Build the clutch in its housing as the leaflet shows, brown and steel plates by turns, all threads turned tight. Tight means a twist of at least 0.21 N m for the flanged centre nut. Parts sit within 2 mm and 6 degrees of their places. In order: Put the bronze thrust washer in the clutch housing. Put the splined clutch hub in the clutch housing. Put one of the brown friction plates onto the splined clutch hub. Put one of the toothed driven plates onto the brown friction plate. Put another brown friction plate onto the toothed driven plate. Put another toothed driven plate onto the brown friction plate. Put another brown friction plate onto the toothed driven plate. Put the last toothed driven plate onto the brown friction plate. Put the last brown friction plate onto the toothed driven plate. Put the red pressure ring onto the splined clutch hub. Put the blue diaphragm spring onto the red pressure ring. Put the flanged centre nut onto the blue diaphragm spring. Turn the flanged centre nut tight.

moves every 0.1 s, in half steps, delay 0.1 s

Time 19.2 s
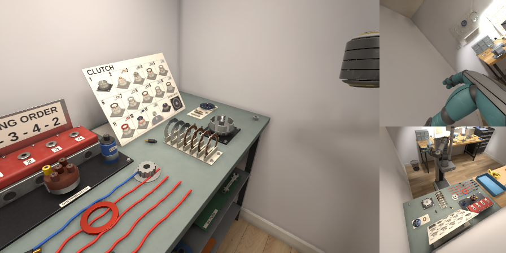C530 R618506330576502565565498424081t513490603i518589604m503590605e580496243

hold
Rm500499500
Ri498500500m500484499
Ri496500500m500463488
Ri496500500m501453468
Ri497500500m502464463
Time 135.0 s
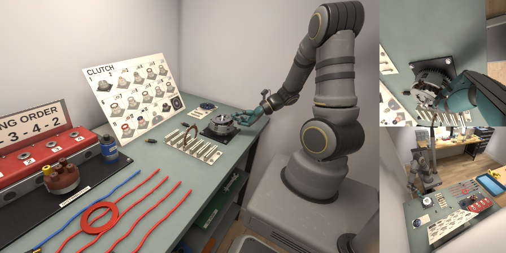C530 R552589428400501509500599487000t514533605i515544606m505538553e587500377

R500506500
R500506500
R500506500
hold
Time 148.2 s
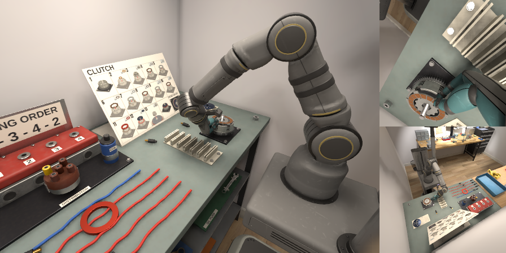C530 R533591420565514575486599494000t513535604i514546605m505538553e557506364

Rt501503499i501496499
R502496500t500501500i500499500
R502494500t500499500i500501500
R502492500t500498500i500502500
R502492502t500498500i499502500
R500492500t500497500i499503500
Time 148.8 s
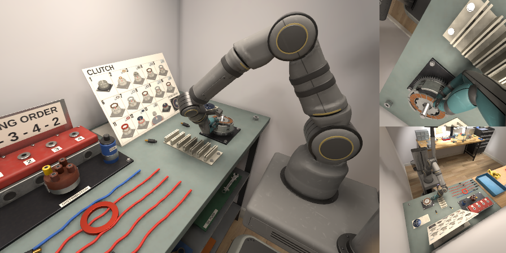C530 R534591420565514575486599494000t513533604i514547606m505538553e557506364

R496494494t500495500i499505500m500499503
R491498487t500495500m500500504
R487498483t500496500m500499506
R487498483m500500503
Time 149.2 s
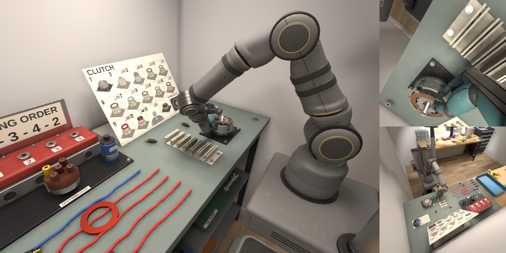C530 R533590419565514575486599494003t513529604i513551606m505537556e558505363

R487494485496502506500t500495500i500504499m500500502
R485490483491502513500t500498500i500501499m500500502
R476480472481504521500t500494500i500505500
R463474455474508530500m500500502
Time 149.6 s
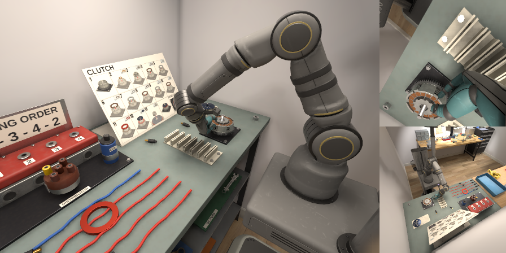C530 R530589415565517574483598492009t512525604i513554605m505537559e558505363

R441472430469510536500
R421472409467510538500m500500501
R410476396467508538500
R406480390469508536500m500499501
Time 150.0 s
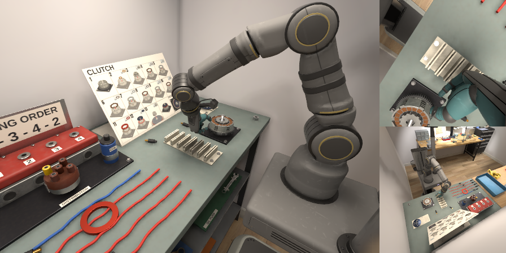C530 R521585404562543566462590477014t512521604i513558606m506537561e564502361

R406486390472508532500
R404490391474508530500
R406492390474506530500
R406494388474506530500
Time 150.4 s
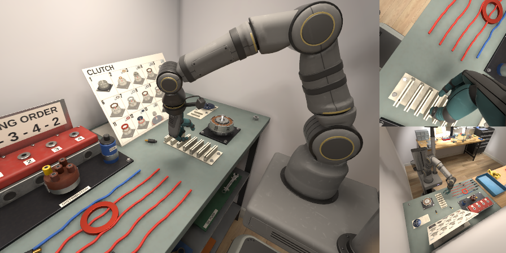C530 R503583383554566553444575465014t512520604i513558606m506536562e562502359

R406496388474506530500
R406498390474506530500
R406502390474506530500
R408504390472508532500
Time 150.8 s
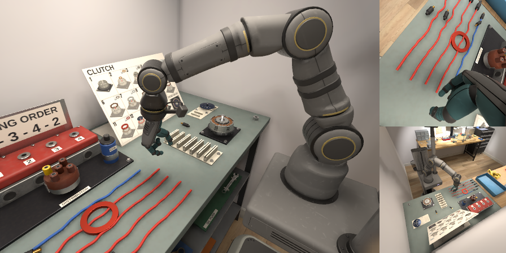C530 R486582362542582540430557457014t512520604i513558606m506536562e557505358

R408508390470508536500
R410512394467508538500
R421518407465510541500
R436522424465510543500
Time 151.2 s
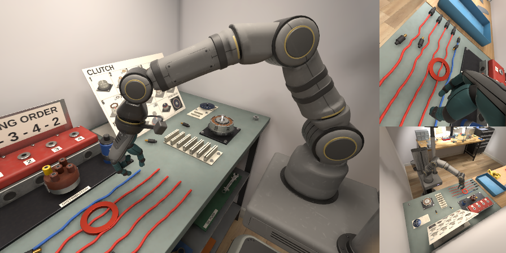C530 R469584342525594522419533452014t512520604i513558606m506536562e551509356

R461520453470508536500
R478518475476506530500
R491512493485504517500
hold
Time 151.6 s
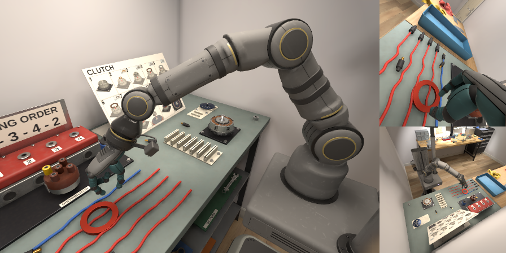C530 R459588330504600503412505453014t512520604i513558606m506536562e550510358

hold
hold
R502526502
R504552502
